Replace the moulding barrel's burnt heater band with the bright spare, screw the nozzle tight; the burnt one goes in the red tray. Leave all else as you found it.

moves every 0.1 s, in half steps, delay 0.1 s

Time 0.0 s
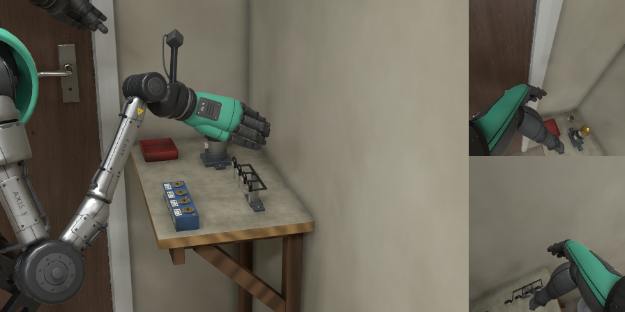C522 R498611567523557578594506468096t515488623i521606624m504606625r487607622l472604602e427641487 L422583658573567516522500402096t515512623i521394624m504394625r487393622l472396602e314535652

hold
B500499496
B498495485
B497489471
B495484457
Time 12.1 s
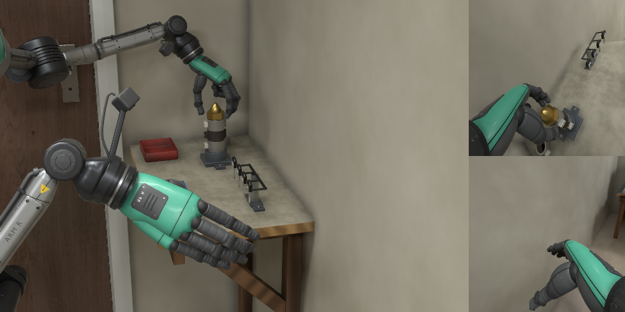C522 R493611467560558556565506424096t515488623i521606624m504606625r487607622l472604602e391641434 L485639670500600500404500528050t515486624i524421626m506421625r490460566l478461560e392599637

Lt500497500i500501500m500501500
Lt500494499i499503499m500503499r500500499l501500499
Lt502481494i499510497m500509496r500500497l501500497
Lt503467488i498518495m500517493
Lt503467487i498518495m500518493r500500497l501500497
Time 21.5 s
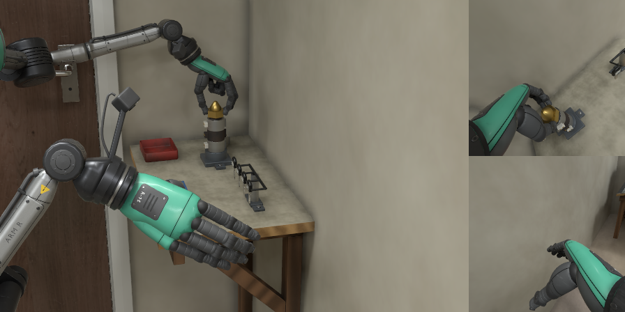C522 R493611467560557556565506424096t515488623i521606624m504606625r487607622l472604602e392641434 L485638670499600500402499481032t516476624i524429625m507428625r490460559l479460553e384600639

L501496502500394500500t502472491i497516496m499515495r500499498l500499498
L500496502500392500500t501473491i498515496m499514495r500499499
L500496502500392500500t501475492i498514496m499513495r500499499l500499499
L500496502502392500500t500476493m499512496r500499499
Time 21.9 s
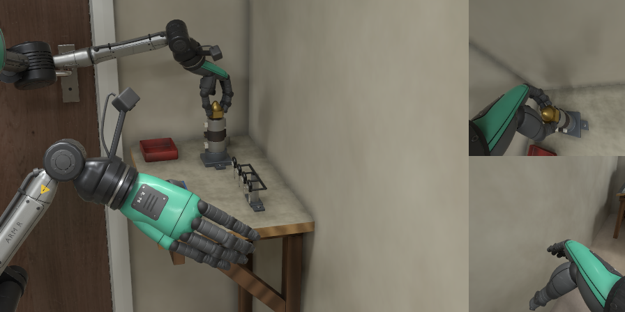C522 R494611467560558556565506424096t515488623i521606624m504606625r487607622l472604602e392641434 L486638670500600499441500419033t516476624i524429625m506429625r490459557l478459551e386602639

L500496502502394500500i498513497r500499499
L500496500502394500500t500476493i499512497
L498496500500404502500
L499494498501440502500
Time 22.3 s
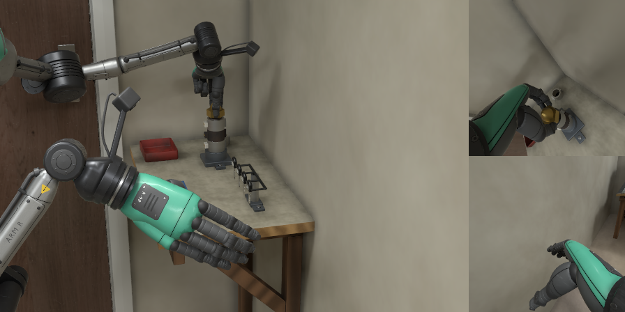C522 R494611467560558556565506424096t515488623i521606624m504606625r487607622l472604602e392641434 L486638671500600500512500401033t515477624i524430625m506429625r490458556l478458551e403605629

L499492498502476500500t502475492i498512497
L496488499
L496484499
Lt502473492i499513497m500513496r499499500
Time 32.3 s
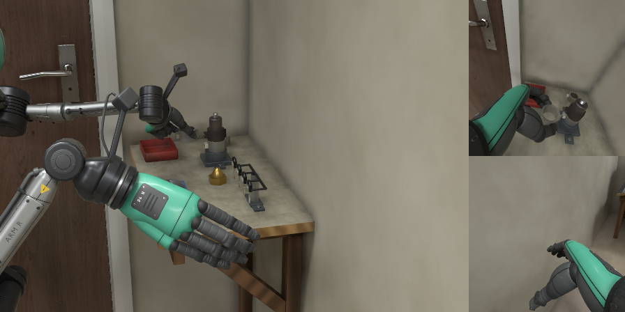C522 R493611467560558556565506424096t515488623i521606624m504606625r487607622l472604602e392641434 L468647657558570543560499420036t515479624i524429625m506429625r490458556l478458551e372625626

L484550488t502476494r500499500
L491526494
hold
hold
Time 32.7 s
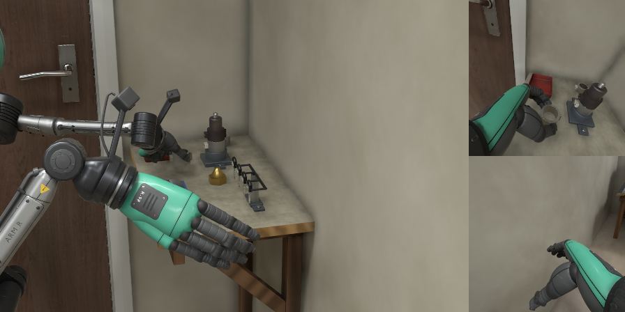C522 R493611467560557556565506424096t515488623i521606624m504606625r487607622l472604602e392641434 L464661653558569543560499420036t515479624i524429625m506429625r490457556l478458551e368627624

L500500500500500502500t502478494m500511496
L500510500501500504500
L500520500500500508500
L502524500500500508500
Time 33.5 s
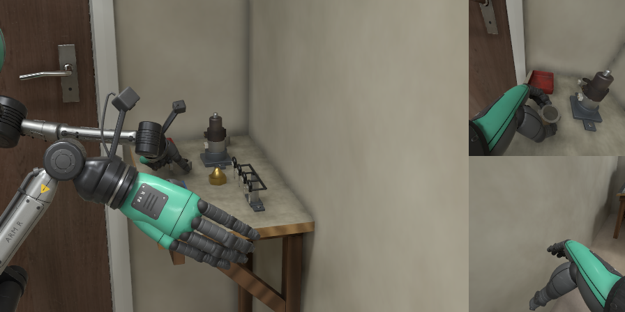C522 R493611467560558556565506424096t515488623i521606624m504606625r487607622l472604602e392641434 L464667653553573543560504420036t515479624i524429625m506429625r490457556l478458551e370629622

L500506502
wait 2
L500502500t500481496i499510498m500509497
Lt500494499i500504499m500503499
L500500500t500501500i500499500m500499500
L500496500t500501500i500499500m500499500
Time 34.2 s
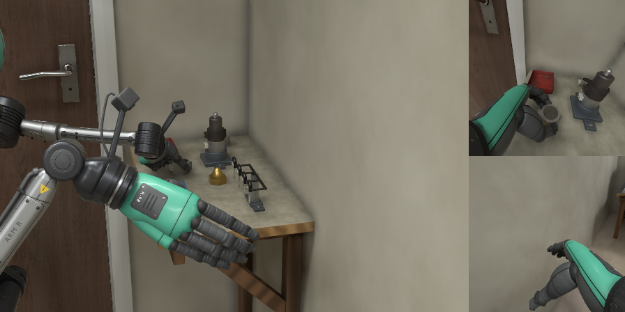C522 R493611467560557556565506424096t515488623i521606624m504606625r487607622l472604602e392641434 L464667653553573543560503420037t516480624i524428625m506428625r490457556l478458551e370629622

L498478500t500501500i500498500m500498500
L498458500t500502500i500498500m500498500e501486515
L505438505495500503500t500505500i500495500m500494500r500501501l500501501e510480519
L518428513490500508500t499510500i500490500m500490500r500500503e527480517
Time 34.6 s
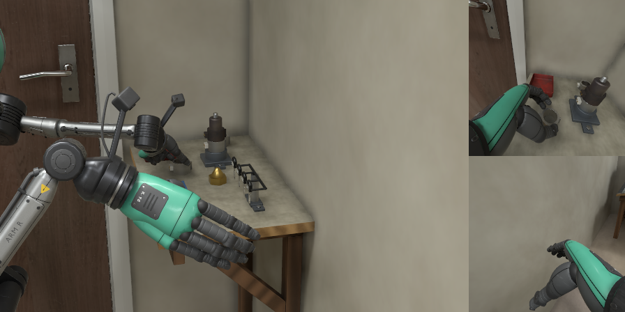C522 R493611467560557556565506424096t515488623i521606624m504606625r487607622l472604602e392641434 L463662653553573543560504420042t516482624i524425625m506426625r490457556l478458551e370628623

L537424527484500515500t499508500i500492500r500501505l501502505e554480513
L548430539481498520500r500503505l501501504e576478510
L546444538481498520500r500502505l501501506e575476506
L537460527486500515500r500501505
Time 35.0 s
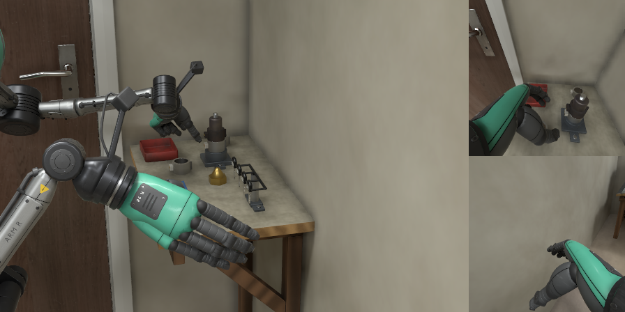C522 R493611467560558556565506424096t515488623i521606624m504606625r487607622l472604602e392641434 L471647659544583534560501420060t515490624i524416625m506416625r490459561l478460555e380623626

L519478513492502506500l500501503
Ll500500502
L498498500500500500500
hold
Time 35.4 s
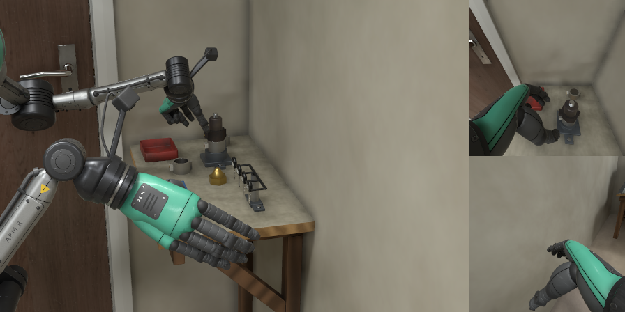C522 R493611467560557556565506424096t515488623i521606624m504606625r487607622l472604602e392641434 L474644661540587530560500420060t515491624i524416625m506416625r490460566l478461559e387620627

hold
hold
L500498500
hold
L502498500
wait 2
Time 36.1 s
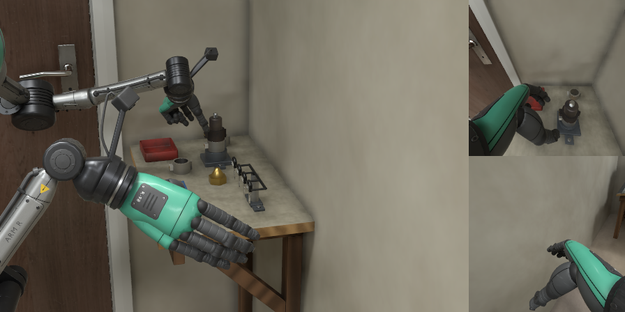C522 R493611467560557556565506424096t515488623i521606624m504606625r487607622l472604602e392641434 L474644661540587530560500420060t515491624i524416625m506416625r490460566l478461560e387620627

hold
L510510509
L524520520
L536528529t500499500
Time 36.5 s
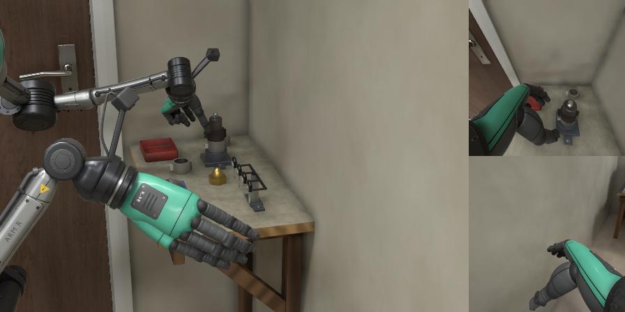C522 R493611467560557556565506424096t515488623i521606624m504606625r487607622l472604602e392641434 L476645663540587530560500420060t515491624i524416625m506416625r490460566l478461560e388620626

L542528531
L538524528
L532516522
L519508513
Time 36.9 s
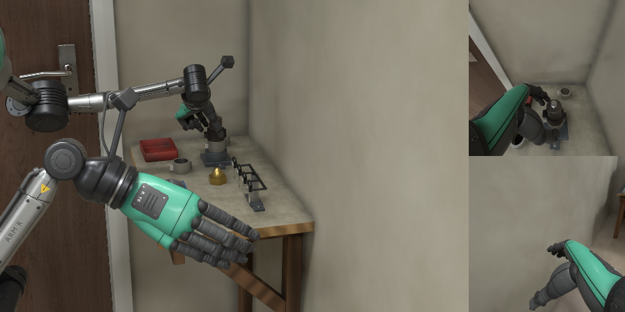C522 R494611467560558556565506424096t515488623i521606624m504606625r487607622l472604602e392641434 L483650669540587530560500420060t515490624i524416625m506416625r490460566l478461560e395620624

hold
hold
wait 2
Lt500497500i499503500m500503500
Lt500492500i499509500m500508500
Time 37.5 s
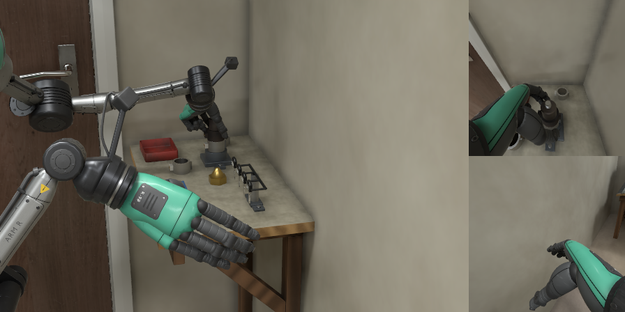C522 R493611467560557556565506424096t515488623i521606624m504606625r487607622l472604602e392641434 L485651670540587530560500420059t515490624i524416625m506416625r490460566l478461560e398620623

Lt500488500i500512500m500512500
Lt500489500i500511500m500511500
Lt500498500i500501500m500502500
Lt500492498i499503499m500503498r500500498l501500498
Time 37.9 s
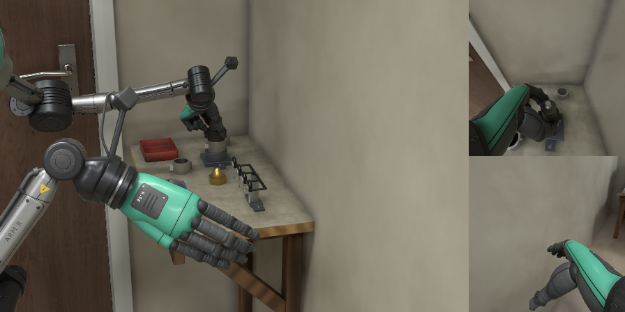C522 R493611467560557556565506424096t515488623i521606624m504606625r487607622l472604602e392641434 L485651670540587530560500420039t515480625i524427626m506427626r490460566l478461560e398620623

L500500500t501482496i499508498m500507497r500500497
Lt502477494i499511497m500510496l501500497
L500496500t502479495r500500497
L498482500t502476493i499514497m500513496r500500497l501500497
L500464500
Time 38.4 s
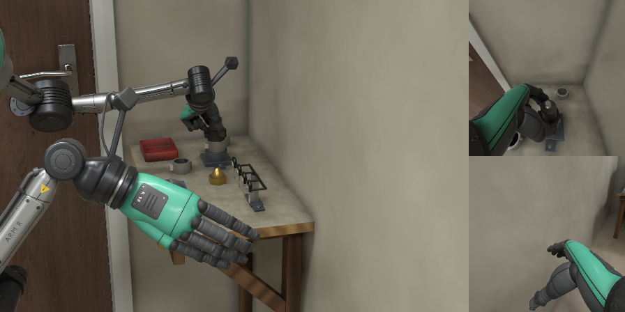C522 R493611467560558556565506424096t515488623i521606624m504606625r487607622l472604602e392641434 L485651670540587530560500420036t515478624i524427625m506428624r490460562l479461556e398620623

L500450500m500512497r500500497l500500498
L500444500l500500498
L500444500e505480514
L498446500r500499498l500499498
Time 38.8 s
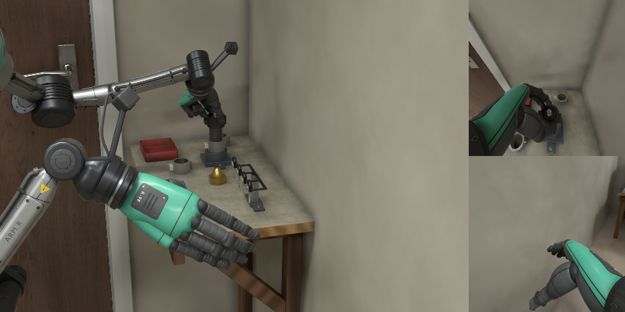C522 R493611467560557556565506424096t515488623i521606624m504606625r487607622l472604602e392641434 L485641670540587530560500420035t515478624i524428625m506428625r490460559l479461553e398618624

L491446504
L480448507
L453464515r500499499l500499499
L427488521
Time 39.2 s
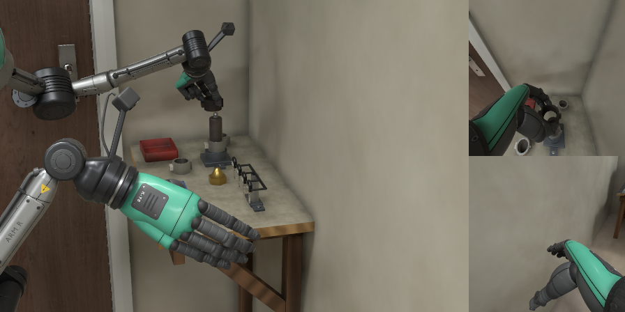C522 R494611467560557556565506424096t515488623i521606624m504606625r487607622l472604602e392641434 L482630671540587530560500420035t515478624i524428625m506428625r490459557l479460552e398614627

L411512528
L407528529t503476493r499499499l500499499
L413548526e404506516
L422566524e410510505
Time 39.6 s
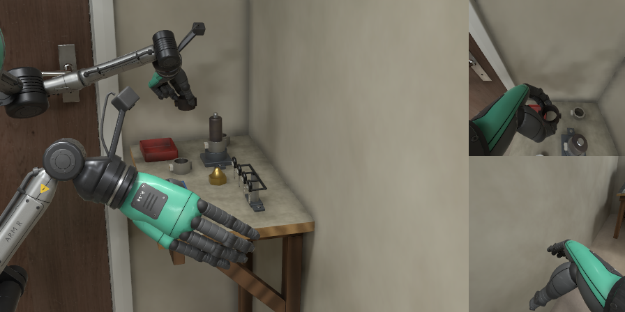C522 R493611467560557556565506424096t515488623i521606624m504606625r487607622l472604602e392641434 L464634676540586530560500420035t515478624i524428625m506428625r490458556l478458551e382615632

L429576522e421514493
L436576519e432518485
L449560514e450514486
L465542510e467510490
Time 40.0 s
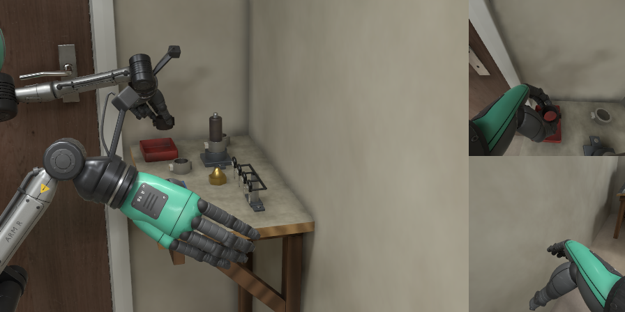C522 R493611467560557556565506424096t515488623i521606624m504606625r487607622l472604602e392641434 L451649680540587530560500420035t516478624i524428625m506428625r490458556l478458551e365618632

L483520504
hold
L500498500
hold
L500500500
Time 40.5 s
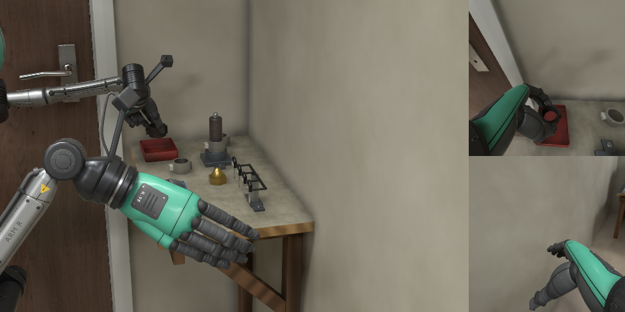C522 R493611467560557556565506424096t515488623i521606624m504606625r487607622l472604602e392641434 L447653681540587530560500420035t516478624i524428625m506428625r490458556l478458551e360619630

L506512501
L510528500
L512540501
L510546500
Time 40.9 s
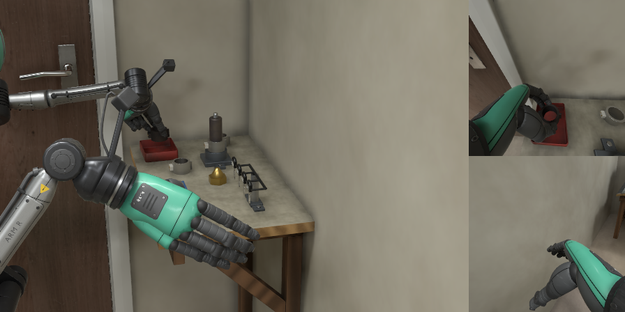C522 R493611467560557556565506424096t515488623i521606624m504606625r487607622l472604602e392641434 L449656681540587530560500420035t516478624i524428625m506428625r490458556l478458551e361620630

L506542499
L502534500
L500522500e500502498
L498516500e500498500
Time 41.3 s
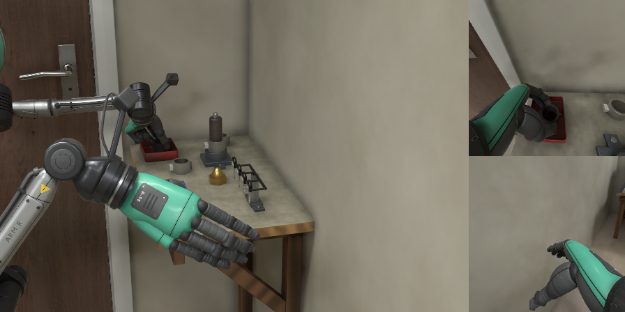C522 R493611467560558556565506424096t515488623i521606624m504606625r487607622l472604602e392641434 L450665682540587530560500420035t516478624i524428625m506428625r490458556l478458551e363622628

Le500498502
hold
L500506500
hold
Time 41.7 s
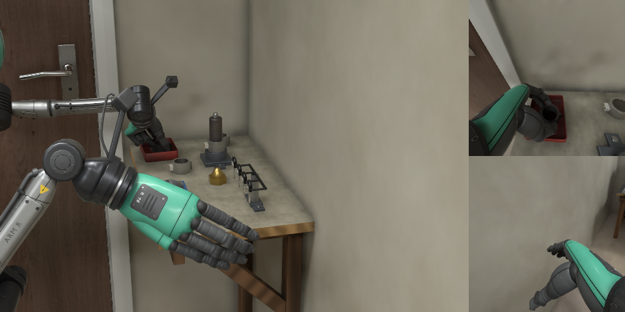C522 R493611467560557556565506424096t515488623i521606624m504606625r487607622l472604602e391641434 L450665682540586530560500420035t516478624i524428625m506428625r490458556l478458551e363622628

Lt501482496i498511498m499509498r500499500
L500504500t500494499i499504499m500503499r500499500
L500502500t500501500i500499500m500499500r500501500
L500500500t500501500i500499500r500501500
L500496500t500501500i500498500m500498500
L500478500t500502500i500498500m500498500
L502460500t500506500i500495500m500494500r500500501l500501501
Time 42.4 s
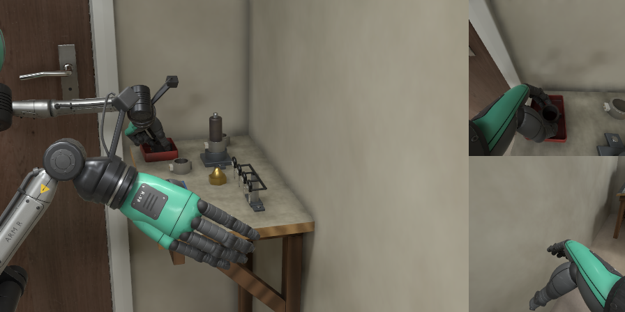C522 R493611467560558556565506424096t515488623i521606624m504606625r487607622l472604602e392641434 L450665682540587530560500420040t516480624i524425625m506426625r490458556l478458550e363622628

L513450505503504497500i500495500r500501502l501503503
L530452513506508493500t499504500i500497500r500501506l500501504
L555472526510516486500r500501504l501502504e520488511
L575494537513522481500l501501505
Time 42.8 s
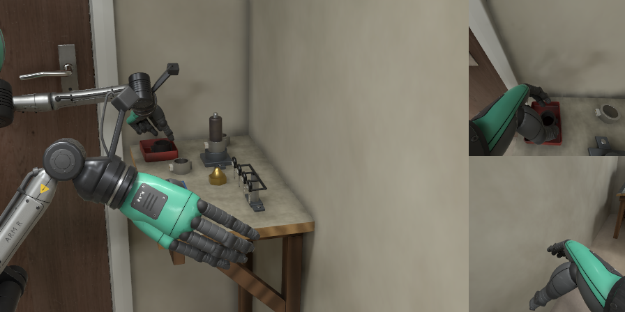C522 R493611467560557556565506424096t515488623i521606624m504606625r487607622l472604602e392641434 L453656683543585530558500418051t516486624i524420625m506421625r490459559l478460553e364620630

L588506544514524477500r500500502
L590506543512526474500i499500500l500499503
L574504534510522478500r500500502l500500502
L552504525508516485500r500500502
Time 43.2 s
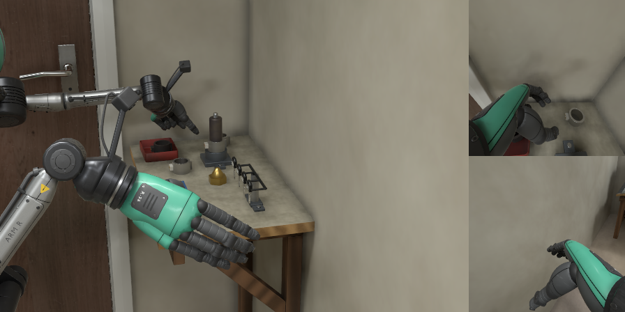C522 R493611467560558556565506424096t515488623i521606624m504606625r487607622l472604602e392641434 L470656691559575529544500410051t515486624i524420625m506420625r490459563l479461558e371620630

L526502512504508491500r500500502
L510502502r500500502
hold
hold
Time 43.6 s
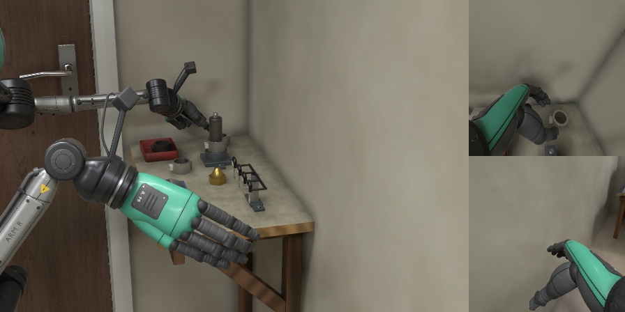C522 R493611467560558556565506424096t515488623i521606624m504606625r487607622l472604602e392641434 L478656694567569526537499407051t515486624i523420625m506420625r490459565l479461559e375621629

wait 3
L500500500
hold
hold
L513508507t500503500i500497500m500497500
L528518513t500504500i500496500m500496500
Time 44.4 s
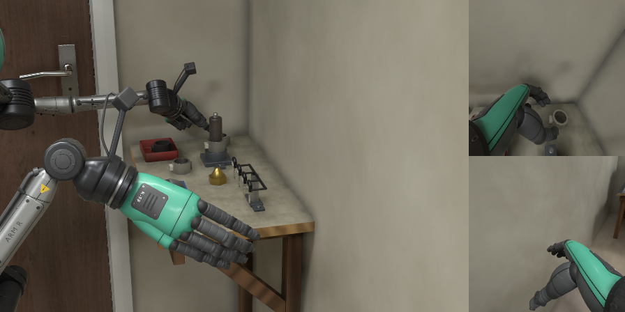C522 R493611467560557556565506424096t515488623i521606624m504606625r487607622l472604602e392641434 L478656694567569527537500407051t515486624i523420625m506420625r490460566l479461559e375621629

L537530517
L537538515
L528540511e544500488
L517536506
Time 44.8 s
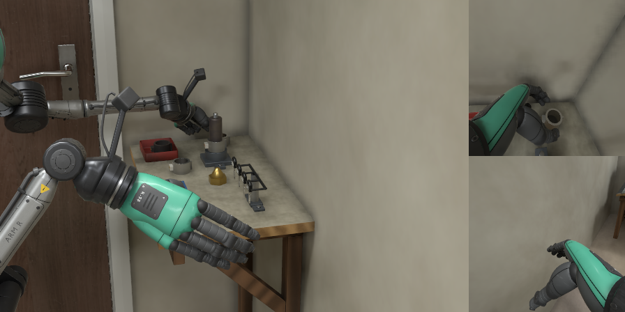C522 R493611467560558556565506424096t515488623i521606624m504606625r487607622l472604602e392641434 L484662697567569526537499407059t515490624i523417625m506417625r490460566l479461559e384622627

L507522504
hold
hold
hold
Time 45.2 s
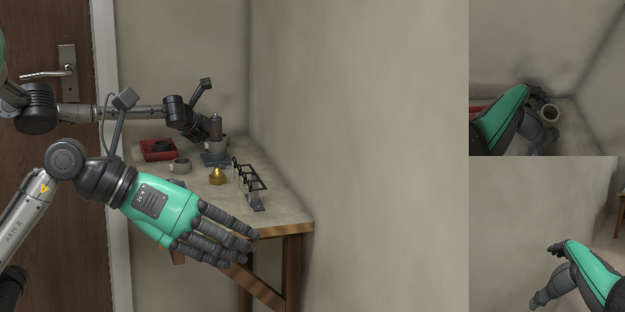C522 R493611467560557556565506424096t515488623i521606624m504606625r487607622l472604602e392641434 L487667698567569527537500407059t515490624i523417625m506417625r490460566l479461559e388622625

Lt500493500i500506500m500505500
Lt500488500i500511500m500511500
Lt500487500i500512500m500512500
Lt500499500i500501500m500501500
Lt500493498i500502499m500501499r500500499l500499499
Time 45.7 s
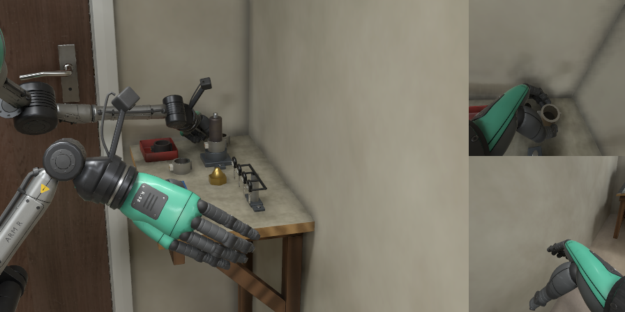C522 R493611467560558556565506424096t515488623i521606624m504606625r487607622l472604602e392641434 L487667698567569527537500407040t515480624i523426625m506426625r490460566l479461559e388622625

Lt501482496i499507499m500506498r500500497l501500497
Lt502476494i499511498m500510497l501499497
Lt502479495i499511498r500500497
L498490500t502477494i499515497m499513496r500500497l501500498
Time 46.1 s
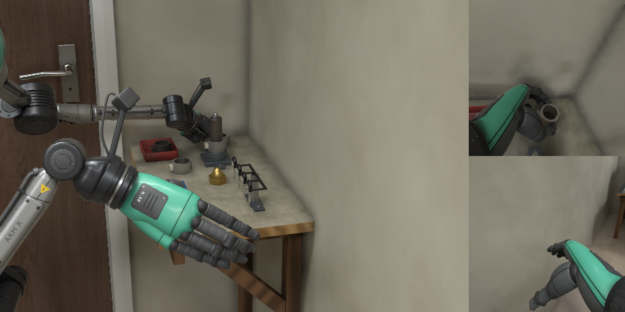C522 R493611467560557556565506424096t515488623i521606624m504606625r487607622l472604602e392641434 L487667698567569527537500407037t515477624i523426625m506426625r490460563l479461557e388622625

L498474500l500500498
L497450495r500500497l500500498
L497428487500498500500t503476493m500512497l500500498
L492416475500496500500r500499497l500499498
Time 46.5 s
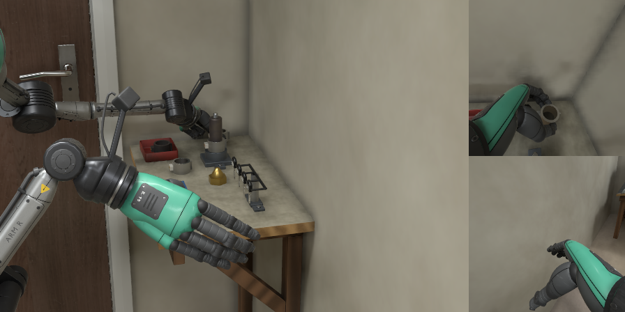C522 R493611467560558556565506424096t515488623i521606624m504606625r487607622l472604602e392641434 L486662698567569527537500407036t515478624i524427625m506427624r490460560l479460554e387621626

L487412462500494500500e471486518
L481414450500494500500
L478414445500494500500r500499499l500499499
L477424435500492502500
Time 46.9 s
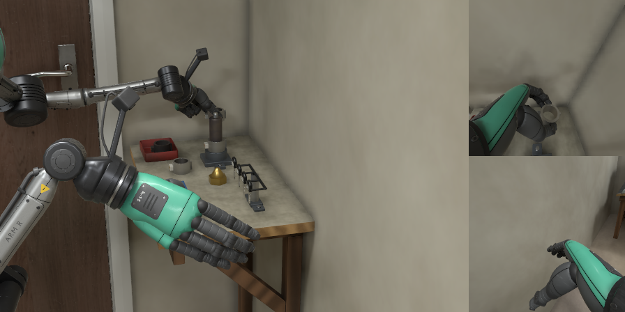C522 R493611467560557556565506424096t515488623i521606624m504606625r487607622l472604602e391641434 L484645691566569529541500409036t515478624i524427625m506427625r490459557l479459552e381619630

L473436424500488500500
L471458415500488500500r499499499l500499499e488508497
L468482410500488500500e490514491
L472498419500488500500e493516488
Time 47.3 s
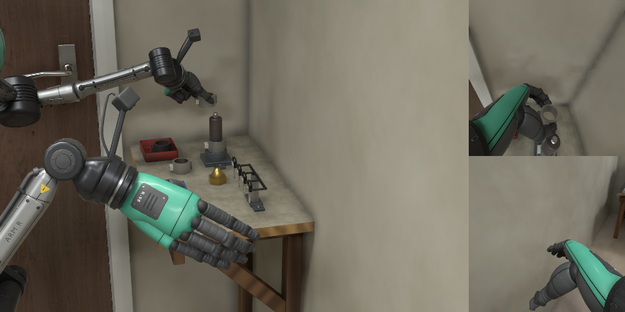C522 R493611467560558556565506424096t515488623i521606624m504606625r487607622l472604602e392641434 L478632676564569534547500412036t515478624i524427625m506427625r490458557l478458551e377620630

L478506439498490500500
L488508464
L496506483
hold
